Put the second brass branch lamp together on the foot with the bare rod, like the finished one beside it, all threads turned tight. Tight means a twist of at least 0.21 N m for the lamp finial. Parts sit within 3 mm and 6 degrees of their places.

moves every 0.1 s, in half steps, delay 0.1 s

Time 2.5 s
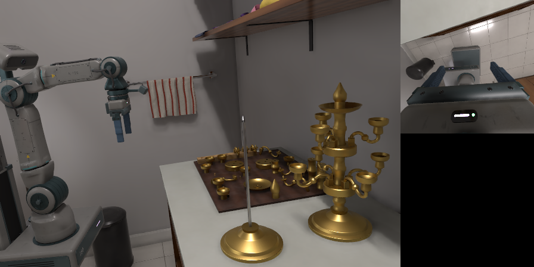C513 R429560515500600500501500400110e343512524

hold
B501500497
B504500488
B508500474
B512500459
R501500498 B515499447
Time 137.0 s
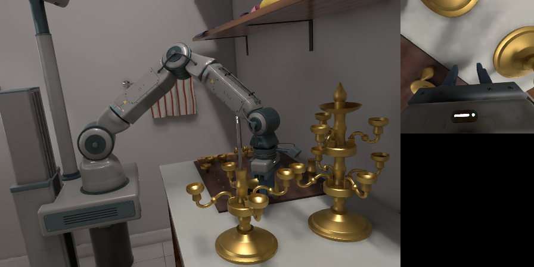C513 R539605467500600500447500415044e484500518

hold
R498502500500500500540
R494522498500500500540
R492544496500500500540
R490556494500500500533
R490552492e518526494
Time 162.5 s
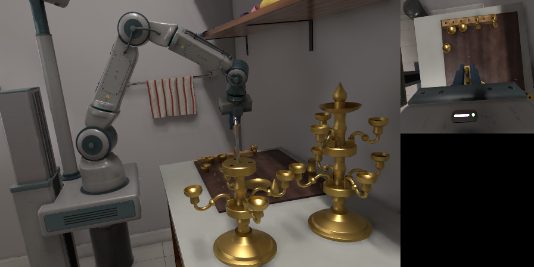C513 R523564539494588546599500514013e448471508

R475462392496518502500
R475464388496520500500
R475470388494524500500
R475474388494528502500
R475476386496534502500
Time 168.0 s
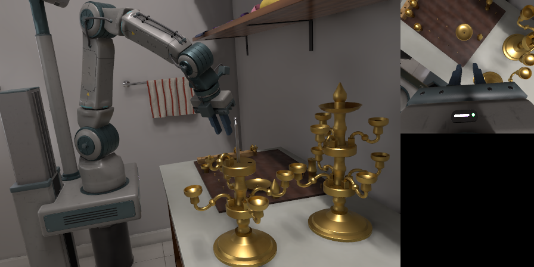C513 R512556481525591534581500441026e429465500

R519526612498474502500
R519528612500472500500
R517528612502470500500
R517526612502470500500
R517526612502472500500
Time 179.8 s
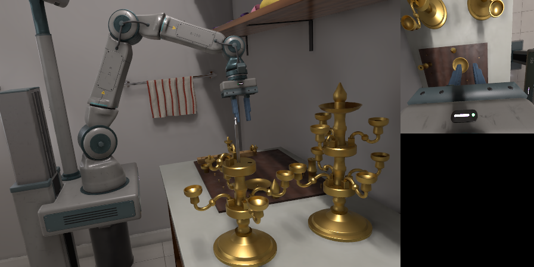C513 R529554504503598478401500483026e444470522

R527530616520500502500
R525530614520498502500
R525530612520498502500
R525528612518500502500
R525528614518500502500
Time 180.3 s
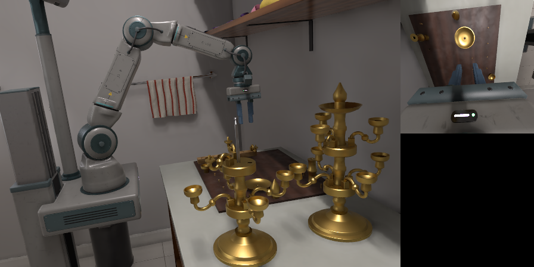C513 R536561533500600495401500483026e452475529

R525530614518500502500
R525530612516500502500
R525528612514500502500
R525528612512498502500
R525530612512500502500
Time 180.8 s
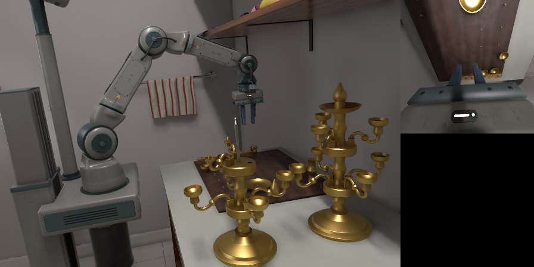C513 R542569562498600509401500483026e461484538

R525530610510500500500
R525532610508500500500
R525536608508500500500
R525544604508500500500
R520550586506500500500
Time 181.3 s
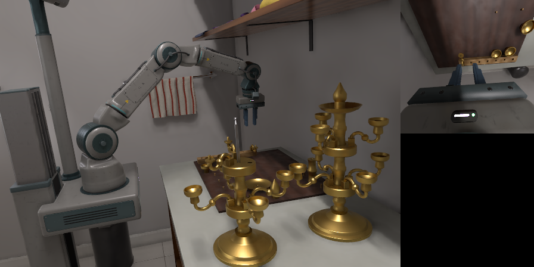C513 R548578593497598517401500483026e472501551

R512558558504500500500
R506550530
hold
R502504500502500500500
R500498498
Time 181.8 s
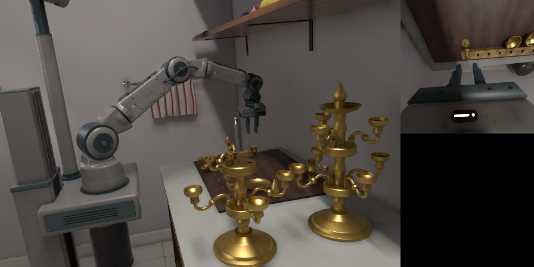C513 R551588604496598519401500483026e476509556

hold
hold
R500524504
R500552506
R500570510
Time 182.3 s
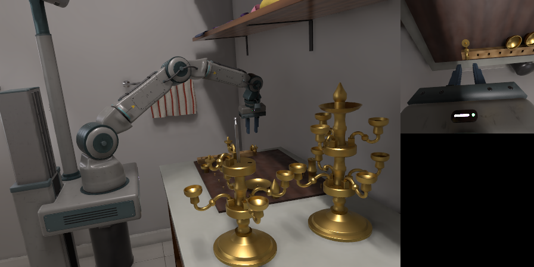C513 R551591604496598520401500483026e477511556

R498568512
R498560512
R498554510
R500544508
R500532506
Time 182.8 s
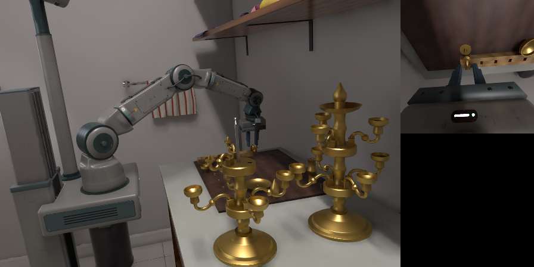C513 R550607607496598520401500483026e479518559

R500518504
hold
hold
hold
hold
R500500500502500500474
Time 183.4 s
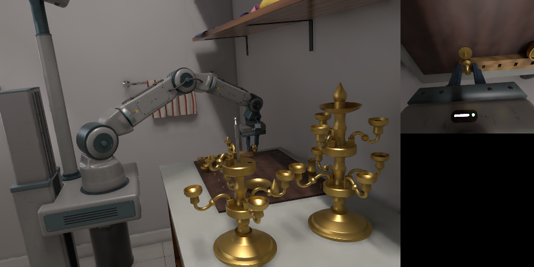C513 R550610607496598520401500483026e480520559

hold
hold
hold
R500494498
R500468496
R498440490498498500500
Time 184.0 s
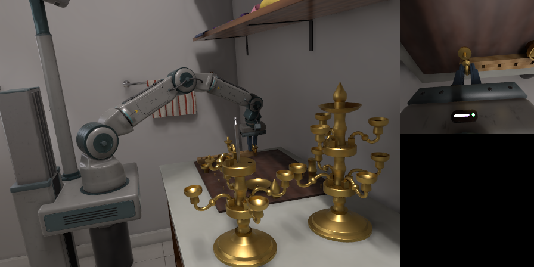C513 R550608608496598521401500483013e479518559

R496422462498494498500
R492424434498490498500
R490436408500486500500
R486450398498482500500
R485460390498480500500
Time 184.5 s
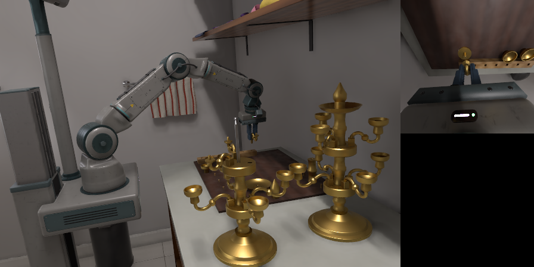C513 R549593593496598520403501475013e475506552

R485464390496476498500
R487468388496470498500
R487470388496466498500
R485472388498464500500
R485472390498462500500
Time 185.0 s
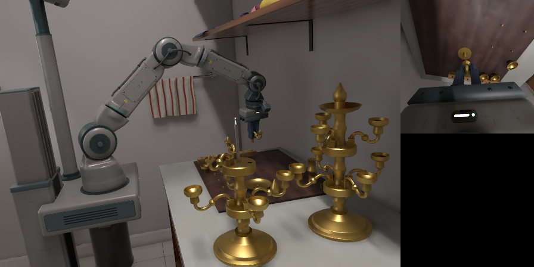C513 R545584565493598516412502452013e471492537

R485472392496460500500
R485472394496460500500
R485472392498462500500
R485472390498462500500
R485470388498464500500
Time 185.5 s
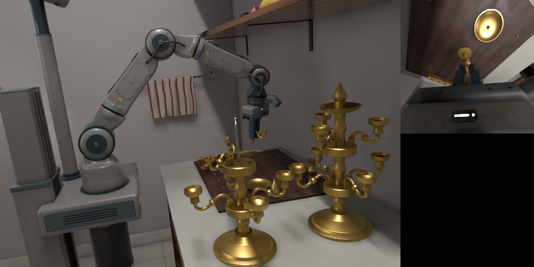C513 R542577537489599512434501425013e468485524

R485470388498468502500
R485470388500472502500
R487470388500476502500
R487470388500480500500
R485470388498484500500
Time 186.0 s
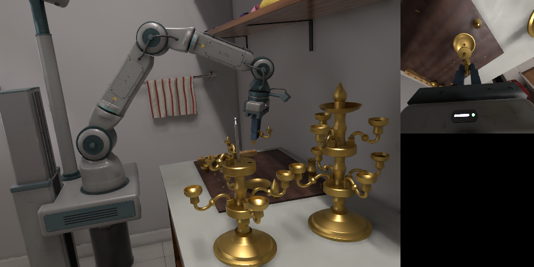C513 R538569506485599508457501410013e465481510

R485470388498488500500
R485470388500492502500
R487470390
R487472388500498500500
R485470390
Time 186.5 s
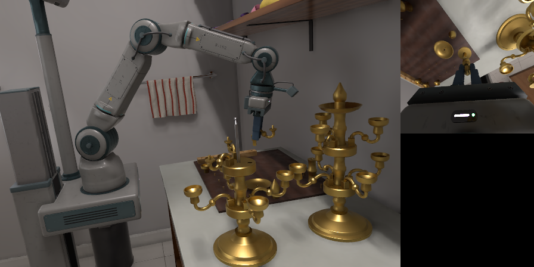C513 R535561478484599507463501407013e463481500

R485470390
R487470390
R487472388
R483472388
R481472390
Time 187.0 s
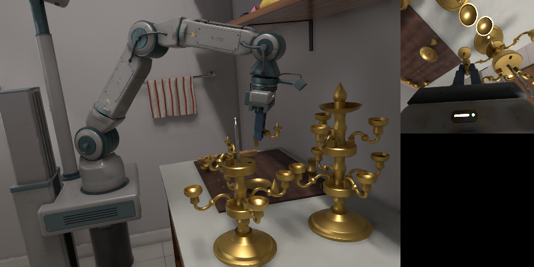C513 R532555452485599507463501407013e464483491

R479476392
R475482396
R466498422
R460512456
R472512484498500500500
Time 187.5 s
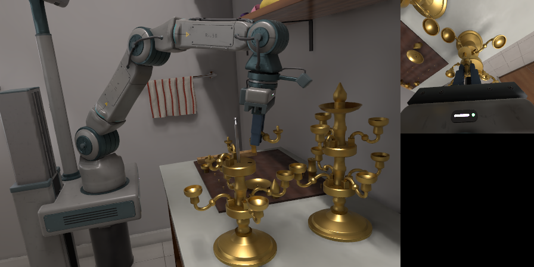C513 R526551428485599507463501407013e466488478

R488504496
R500502500
hold
hold
hold
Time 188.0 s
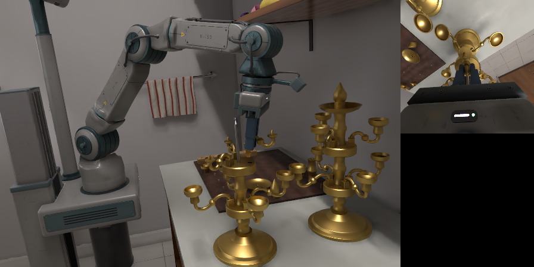C513 R523552427485599506463500407013e464487478

R502506502500498502500
R504510504500496502500
R506514504500496502500
R502516502
R500518500
R500520500
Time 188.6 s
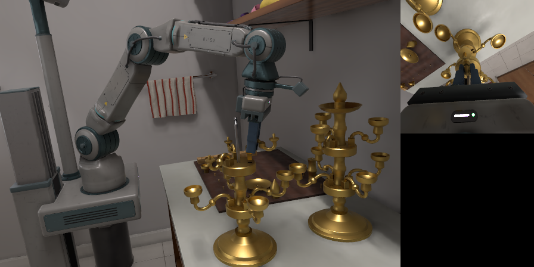C513 R524556428483598506465500406013e465488478

R500524498498504500500
R500526498
R500518498500504498500
hold
hold
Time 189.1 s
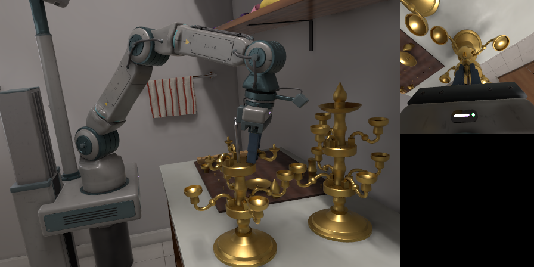C513 R524561428484598506463500407013e465488478

hold
R500502500500500500540
R500502500500500500540
R500500500500500500528
hold
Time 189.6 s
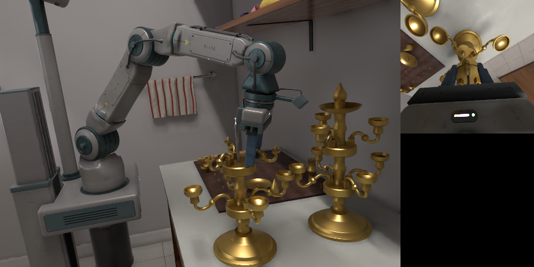C513 R524561427484598507462500407054e465488478

hold
hold
R502484500
R504456500
R508436518498500498500
R514436550498502496500
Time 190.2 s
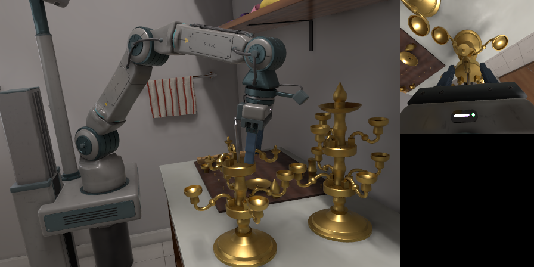C513 R524557427484598507462500407061e465488478

R520456584496502496500
R525484600496502494500
R525508608496502492500
R523518608496504490500
R523524608494504488500
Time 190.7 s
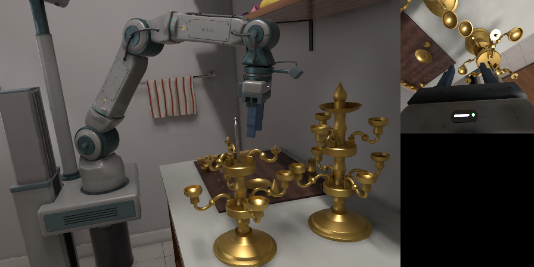C513 R529549447489599504461499408061e460480489

R525526608494504486500
R525526608494506486500
R523526608494506484500
R519528606492506484500
R513528606494506484500
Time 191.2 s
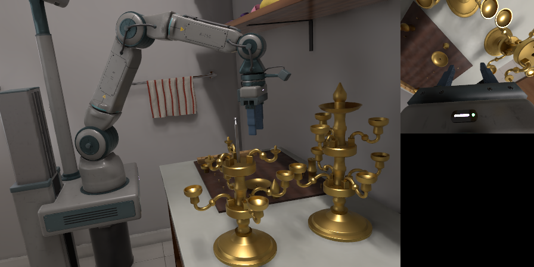C513 R535556477502600497456499410061e452473504

R505530606494506486500
R497534606494504486500
R487536604496504488500
R477538602496502490500
R468540598498502492500
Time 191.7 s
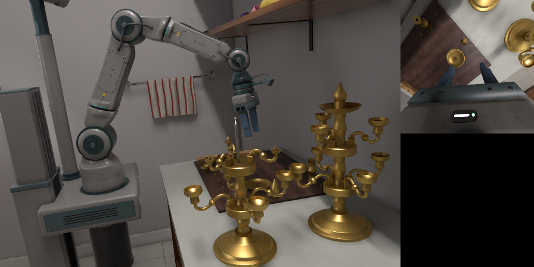C513 R534565504514599492452499412061e446470514

R460542596498502492500
R452542592
R444544588
R442544586500500498500
R440546586
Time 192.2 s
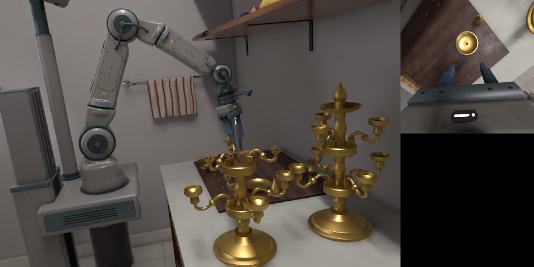C513 R524575526518598490451500413061e441469520

R440546586
R440546584
R440546584
R440548584
R442552584
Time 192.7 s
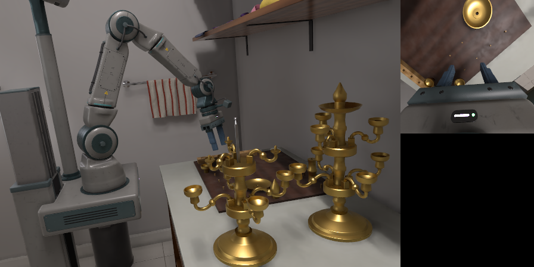C513 R508586547519598490451500413061e438469527

R444558580
R454562566
R470566542
R486552520
R496526506
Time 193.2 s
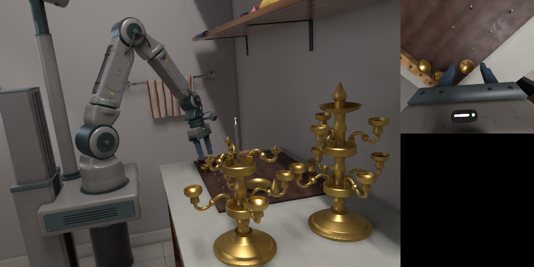C513 R496601564519598490451500413061e441474541

R498506500
hold
hold
R500520500
R500542498
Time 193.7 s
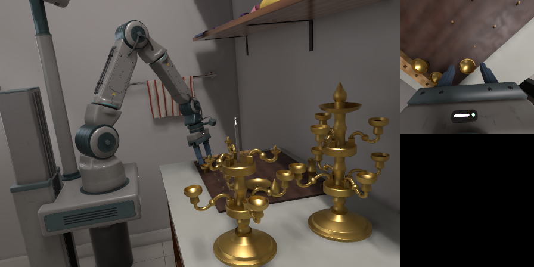C513 R495605565519598490451500413061e443476544

R500548498
R502538498
R500522498
hold
hold
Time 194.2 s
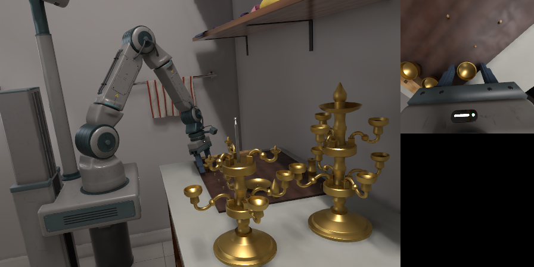C513 R495614565518598490451500413061e447480549

hold
R500500500500500500460
R500500500500500500460
R500500500500500500460
R500498500500500500490
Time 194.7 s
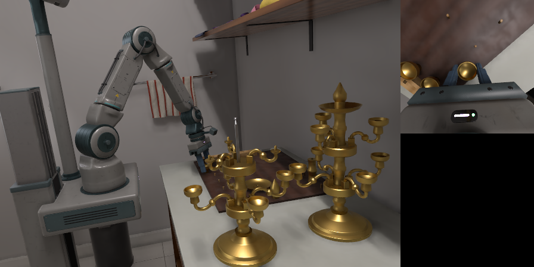C513 R495614565518598490451500413042e447480549

R500482500500500500490
R500454498500500500490
R504428484
R508414458
R514414432
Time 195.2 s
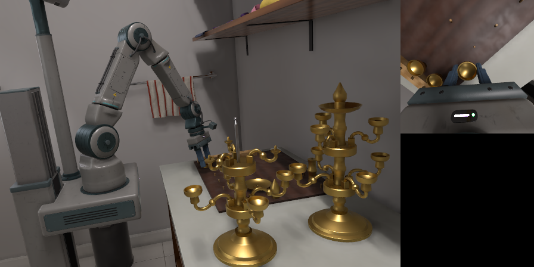C513 R496604563519598490451500413042e441473540

R516422416
R518432408
R518440404
R518442402
R519444400
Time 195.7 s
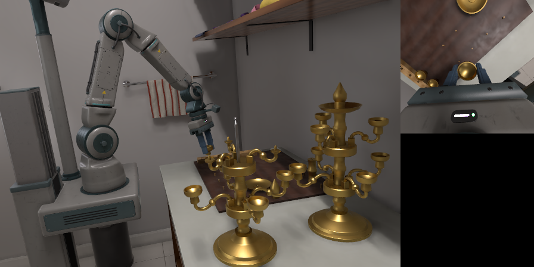C513 R500586541518598490451501413042e430466522

R519444400
R519444400
R517444400
R518446400498502500500
R520446400
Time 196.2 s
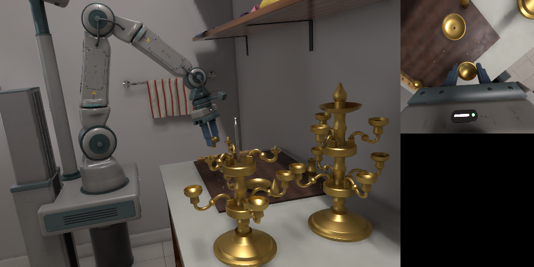C513 R505571516518598490451501413042e422463512

R520446400
R520446400500502500500
R520446400
R520444400
R518446400498502498500
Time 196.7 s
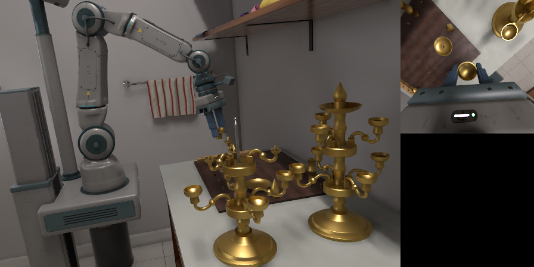C513 R510559493518598490450501413042e421463509

R518448400
R518450400
R519454398
R519460396
R520474402
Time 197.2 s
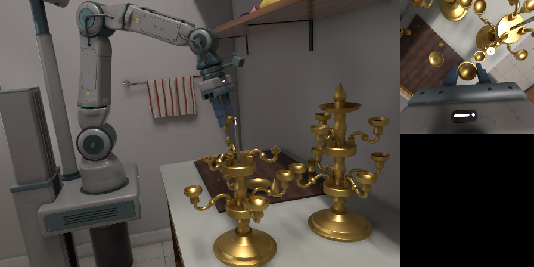C513 R515545465519598489449501414042e428464506

R518492414
R512504440
R504504472
R500500494
hold
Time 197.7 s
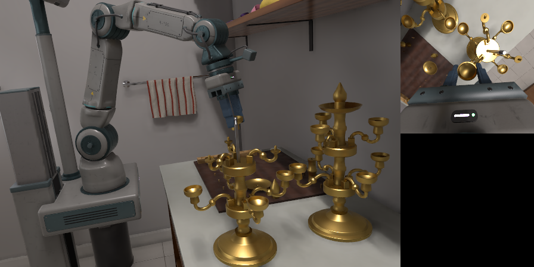C513 R518543449519598489449500414042e435466503

hold
R482512510496500498500
R466522518494500498500
R470522516494500498500
R488518506
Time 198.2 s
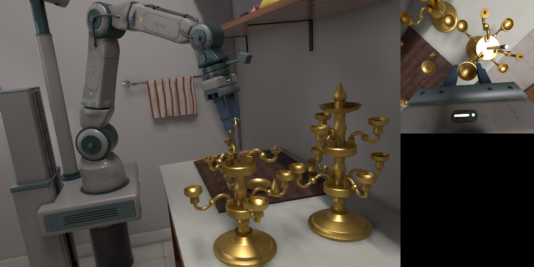C513 R514546452520597486449499414042e430465504

R502516500
R502516500
R500516500
R500518500
R500512498
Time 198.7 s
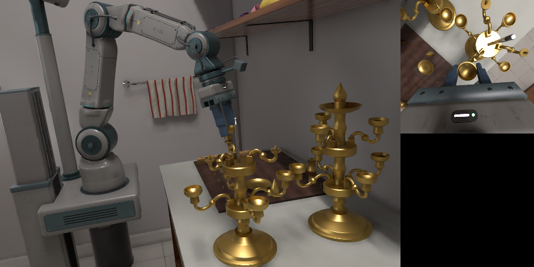C513 R514550452520597486449498414042e431465504

hold
hold
R500502500500500500519
hold
hold
